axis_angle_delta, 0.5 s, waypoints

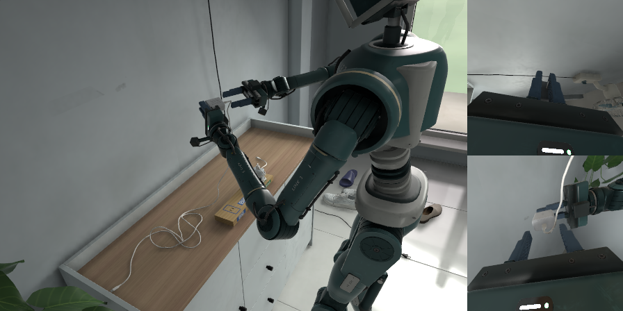R 526 -22 393, 51 86 0, -82 49 -29, 56. L 586 60 387, 81 -51 30, -25 17 95, 13. Base. Camera -104 895 809, 49 -71 -50, -84 -53 -8

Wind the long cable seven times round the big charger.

right position: 0.0 0.0 0.0
left position: -0.9 -1.0 0.5; rotation: -0.92 -0.25 -0.31 0.1; gripper: 0.0
